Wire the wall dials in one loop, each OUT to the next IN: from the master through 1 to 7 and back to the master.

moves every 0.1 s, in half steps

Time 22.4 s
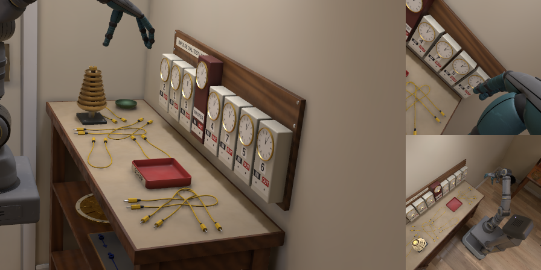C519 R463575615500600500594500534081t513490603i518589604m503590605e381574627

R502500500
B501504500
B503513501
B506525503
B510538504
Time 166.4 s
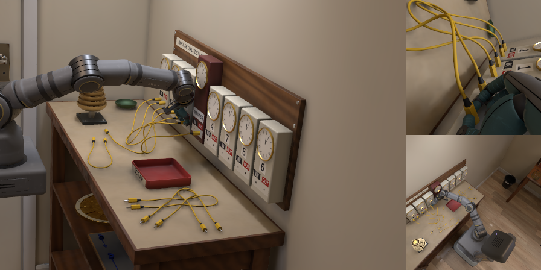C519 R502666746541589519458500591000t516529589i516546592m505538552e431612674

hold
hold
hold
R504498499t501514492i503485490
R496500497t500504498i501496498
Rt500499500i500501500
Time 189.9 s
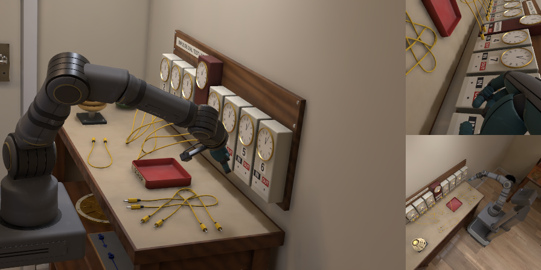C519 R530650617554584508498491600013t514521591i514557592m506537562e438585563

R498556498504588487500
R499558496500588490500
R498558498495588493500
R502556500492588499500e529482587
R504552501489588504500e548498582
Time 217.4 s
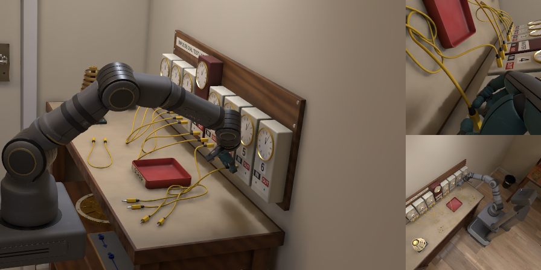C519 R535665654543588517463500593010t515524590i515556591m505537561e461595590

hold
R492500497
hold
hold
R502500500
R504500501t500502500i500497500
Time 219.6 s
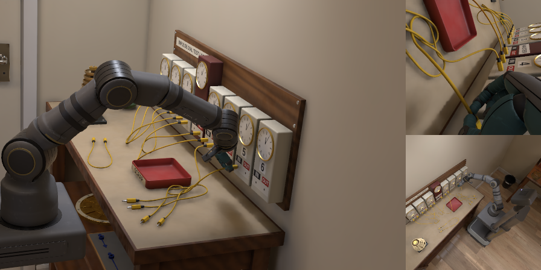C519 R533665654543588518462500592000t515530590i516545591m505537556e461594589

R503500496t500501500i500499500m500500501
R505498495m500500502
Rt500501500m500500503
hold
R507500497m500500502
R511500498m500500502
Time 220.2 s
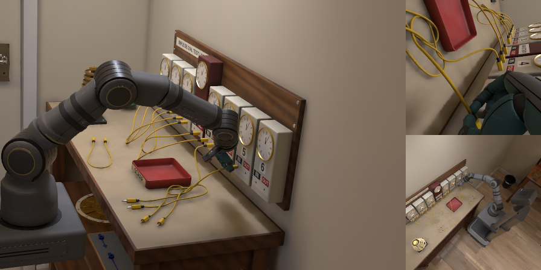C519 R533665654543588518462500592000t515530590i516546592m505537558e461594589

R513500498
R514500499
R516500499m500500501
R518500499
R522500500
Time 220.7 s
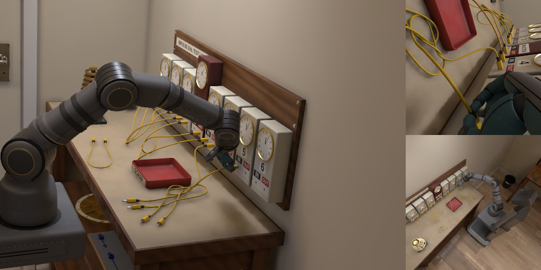C519 R534665654543588518461500592000t515530590i516546591m505536560e462595590

R524500500
R526498501
R526498501
R527498499
Ri500498501
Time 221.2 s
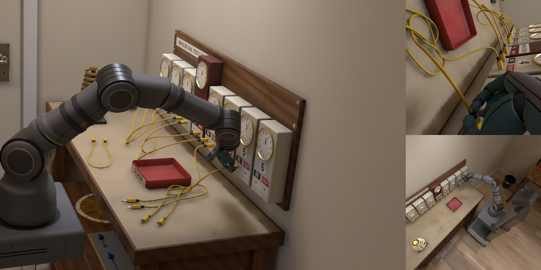C519 R534665654543589518461500592000t515530590i516546590m505536561e463596590

Rt500502499m500500499
R524496500m500500498
R524496502
R524498502t500503499i500497500m500500498
R524500502m500500498
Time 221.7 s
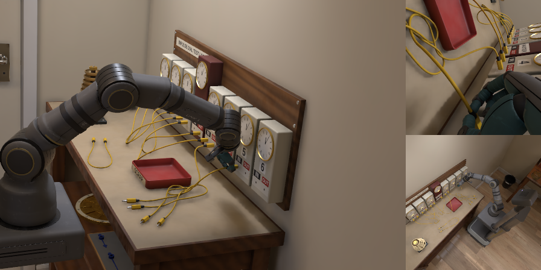C519 R535665654543589518461500592000t515530590i517545590m505536558e463596590

R525502498
R525500498t500504499i500497500m500501498
R521498498i500496500
Rm500501498
hold
R519498497
Rt500502499
Ri499497500m500499501
R517498497t499501500
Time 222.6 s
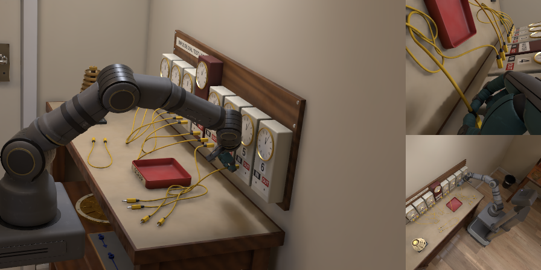C519 R535665655543589518461500592000t515531590i516546590m505537556e463597590

R509498497t499499500i499500501m500499502
R500498498t499495500i499506501m500500504
R498498498502500500500t500492501i499510501m500500505
Rt500493501i499510501
R498500500i499508501m500500503
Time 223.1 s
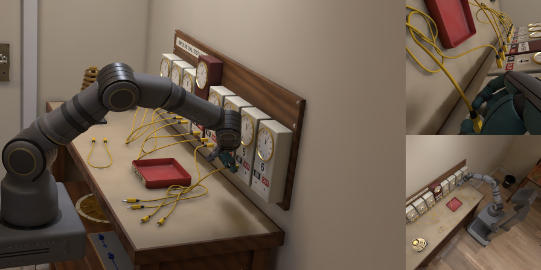C519 R535665654543588518461500592010t515523591i515555591m505537561e462596590

R498500500500500500500i499503500
hold
Rt500501500
R494498499i500499500
R490498498t500500499
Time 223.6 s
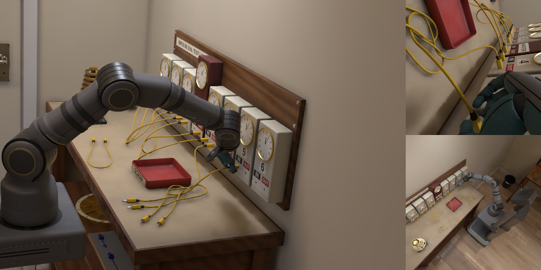C519 R535665655543588518461500592011t515523591i514557591m505537562e462595590

hold
R494500497i500499500
R498500498
hold
hold
R489476494t500499500i500501500
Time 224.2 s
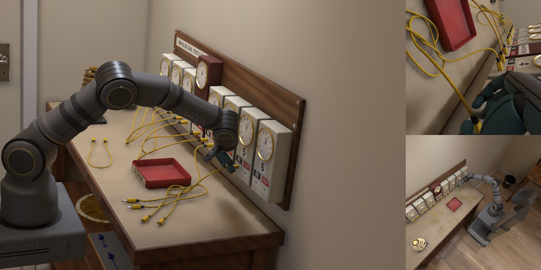C519 R534665654543588518461500592011t514523590i514556591m505537562e461594589

R472454489497500506500
R443436478489502528500
R416440469478506553500
R395472463471508572500
R383508463469508580500
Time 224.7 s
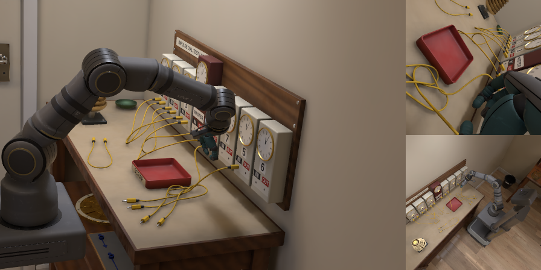C519 R517656648516599506464500593012t514522590i514557591m505537562e454588591

R377536461469508584500
R375546463470508586500
R373550463470508586500
R373552463472508586500
R379560464472506586500
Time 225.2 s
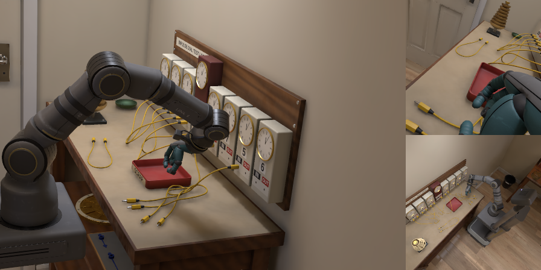C519 R491664641461591488470500595012t514522590i514557591m505537562e456590592

R388568468475506583500
R423582478481504560500
R457586488490502535500
R485566495
hold
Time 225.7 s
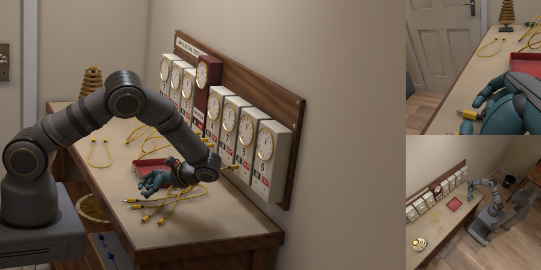C519 R475681636428567480473500596012t514522590i514557591m505537562e466600592

hold
hold
hold
R484514520500504500500
R467528537500506500500
R462542542500506500500
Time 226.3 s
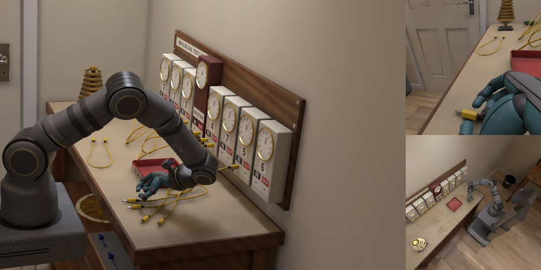C519 R472683639428567481474500597012t514522590i514557591m505537562e466601593

R470544531500506498500
R485542518
R493534507t500502500i500497500
R500524502t500504500i500495500
R498520498
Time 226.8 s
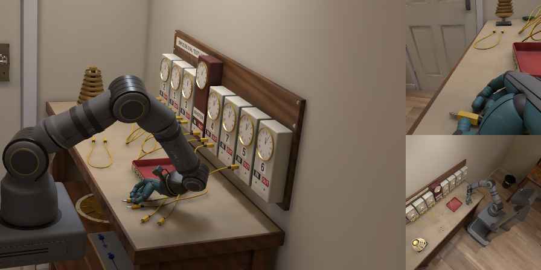C519 R469690643428567482477501597009t519524590i514555592m505537562e468603595

Rt496503501i501495500
Rt496497501i500495500
R499508494i500496501
Ri500496501
Ri500496501
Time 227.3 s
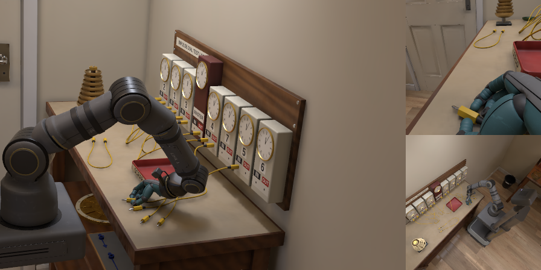C519 R468691644428567483477500597006t516524590i515549591m505537562e468604595

Ri500496501
Rt499503499i500498499
Rt500513495i502490494m500500498
Rt502521489i504484488m500500497
Rt502522487i504482486
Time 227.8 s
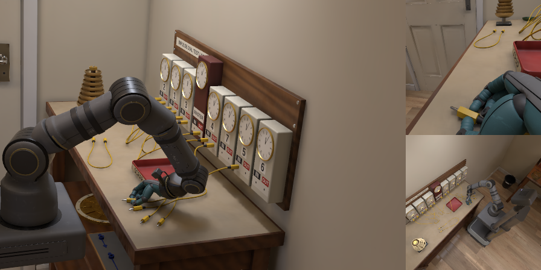C519 R468692643428568483477499597003t516526590i516546590m505537561e468604595

Rt502523487i504481486m500500497
hold
hold
Rt502522486m500500498e500502510
Rm500500498e495496530
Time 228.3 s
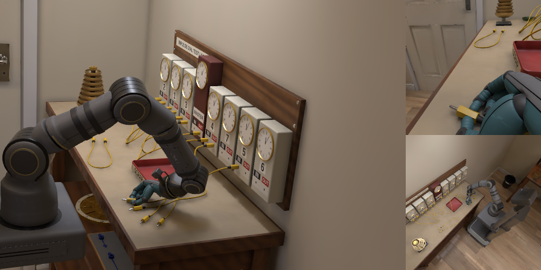C519 R468691643428568483477500597003t516527590i516546591m505538559e468604595

Re487492550
Rm500500498e482492566
Re479496569
Rm500500498e479500571
Re477504571
